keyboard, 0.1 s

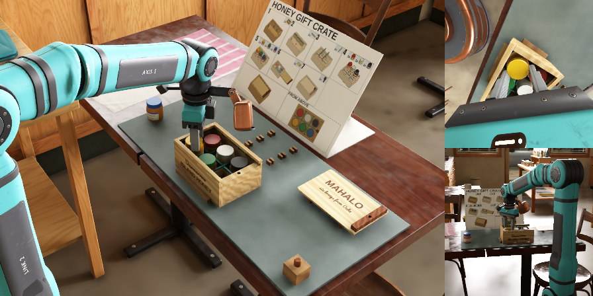R -56 832 1058, 0 100 1, 15 -1 99, 42. Camera 934, 0 63 78, 100 -1 0

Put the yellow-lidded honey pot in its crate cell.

> f4 x10
